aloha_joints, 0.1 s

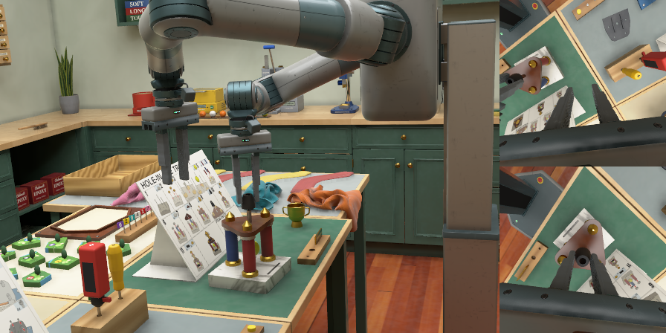R joints 66 0 -87 107 -112 99 164, 414 126 219, 0 0 -100, 86 50 0, 32. L joints 109 53 -122 119 92 -70 -141, 522 300 314, 0 0 -100, 41 91 0, 39. Torso joints 875. Base. Camera -126 1547 642, 34 -91 -22, -94 -34 -6
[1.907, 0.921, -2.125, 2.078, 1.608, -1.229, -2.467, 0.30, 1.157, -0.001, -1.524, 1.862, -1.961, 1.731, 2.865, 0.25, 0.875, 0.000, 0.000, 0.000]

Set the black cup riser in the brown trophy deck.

[1.907, 0.921, -2.125, 2.078, 1.608, -1.229, -2.467, 0.30, 1.152, 0.000, -1.529, 1.859, -1.967, 1.726, 2.862, 0.17, 0.875, 0.000, 0.000, 0.000]
